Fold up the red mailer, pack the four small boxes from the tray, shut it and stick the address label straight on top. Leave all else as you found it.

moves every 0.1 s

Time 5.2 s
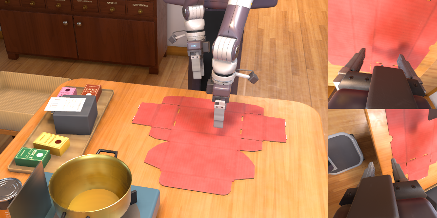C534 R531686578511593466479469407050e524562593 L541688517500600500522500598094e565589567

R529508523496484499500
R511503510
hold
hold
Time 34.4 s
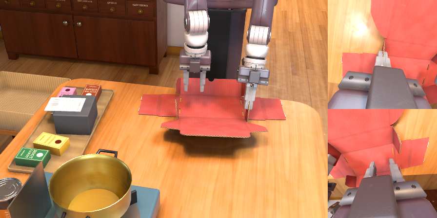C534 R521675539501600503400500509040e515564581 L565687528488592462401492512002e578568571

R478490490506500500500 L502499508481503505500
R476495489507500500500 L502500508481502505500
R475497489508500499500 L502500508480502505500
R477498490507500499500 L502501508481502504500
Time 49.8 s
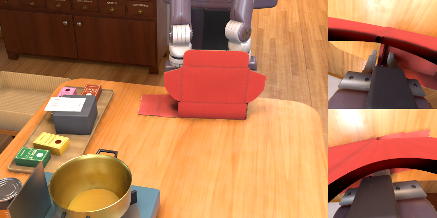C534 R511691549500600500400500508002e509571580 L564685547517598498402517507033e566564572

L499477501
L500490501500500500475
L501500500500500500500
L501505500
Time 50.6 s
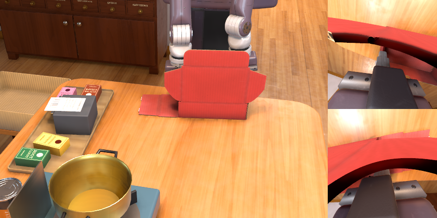C534 R511691549500600500400500507002e509571580 L564682547517598499402517507000e566562573

L501510501
L502510501
L502510501
L502511501
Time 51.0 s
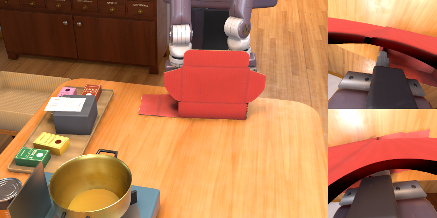C534 R511691549500600500400500508002e509571580 L564684547518598499402518507000e566564572

hold
hold
R501500500500500500540 L502506501
R501499500500500500540 L502501501500500502500
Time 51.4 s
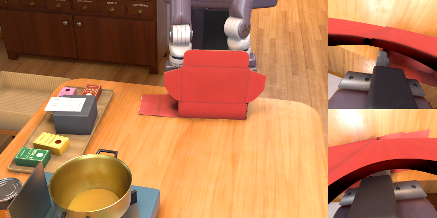C534 R511691549500600500400500508020e509571580 L564684547518598499402518507000e566564572

R501499500500500500540 L503495501500500506500
R500498501500500500510 L504490501500500510540
R496495503 L503490502500500512500
R491489503 L501495501500500511500
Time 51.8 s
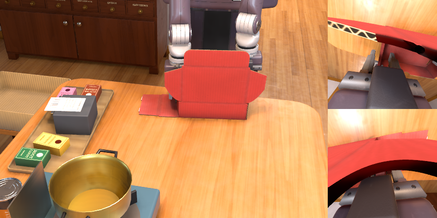C534 R510690549500600500400500507045e508570581 L565681547506600500400506507040e571559572

R488474502500500499500 L500503500500500507500
R485462502500501496500 L500510500
R472470503499500490500 L500518501
R458487505499500484460 L500523502500500500486
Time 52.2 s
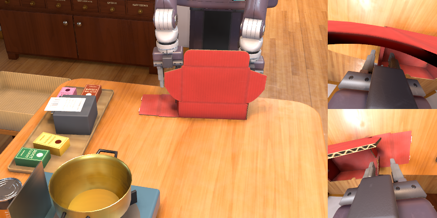C534 R500678550510599499401510508040e500560585 L565687547500600500400500507037e573562570

R449497506499500481460 L500517501
R450502506498500481476 L500506500500500500474
R454511506498500481500 L500501500
R459522505498500481500
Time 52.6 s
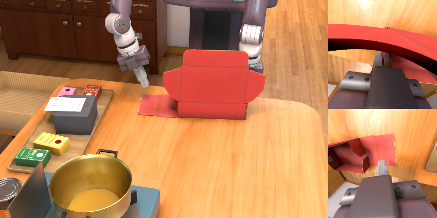C534 R480681552538592497408538508000e477567588 L565690547500600500400500507008e573566568

R468534504498500482500
R476540503499500484500 L500501501
R488528502499500491500
hold
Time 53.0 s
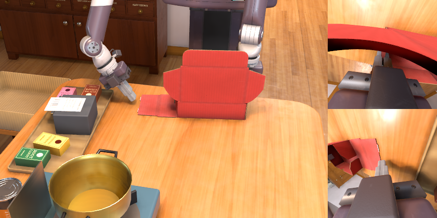C534 R471693552555583496417555507000e462589589 L564690547500600500400500507008e573566568

hold
R502499501
hold
hold
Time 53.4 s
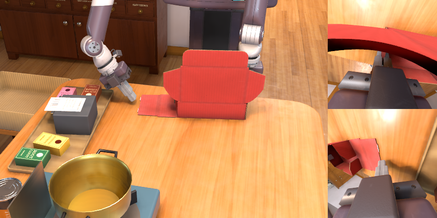C534 R471694553554584495416555507000e462589589 L565690547500600500400500507008e573566568

R501503499 L503502502500500503500
R501505498 L504502502500500507500
R505505499 L505502502501500508500
R509502499 L506502501500500507500
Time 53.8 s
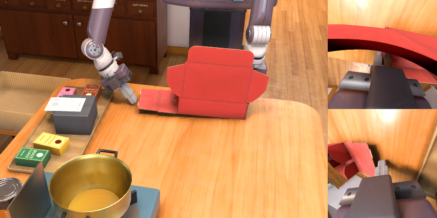C534 R472696552554584495416555507000e462591589 L565690547490600501401490507008e577566568

R515501500
R518497499
R516488499500500499500 L501502501500500497500
R511480500500500498500 L499502501499500494500
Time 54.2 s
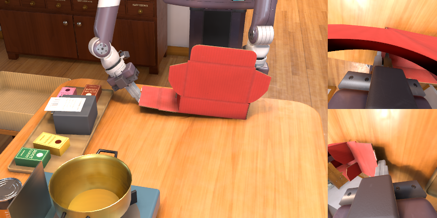C534 R478693551555584495417555507000e466588587 L566690547491600501401491507008e578566567

R511475500500500497500 L497502502499500492500
R513473499 L496502501499500493500
R521471499
R529471499500499499516 L499501501
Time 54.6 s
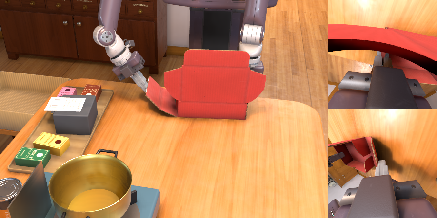C534 R485682551556582495418557506000e469578588 L565690547500600500400500507008e573566568

R532477498500499501500
R532485498500500503525 L500501501500500500500
R532492498
R531497498500500500518
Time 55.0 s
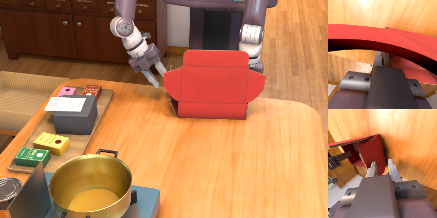C534 R498676550554584495416554506048e479569587 L565690547500600500400500507008e573566568

R526501498
R522503499500500500516
R520507499500500501500
R520510499500500502504
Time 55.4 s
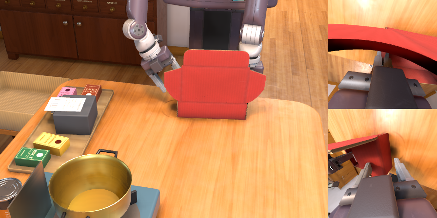C534 R507679549553584496416554506071e485570585 L565690547500600500400500507008e573566568

R519513499500500503500
R517516500500500505497
R513518500501500507500
R508518500501500511490
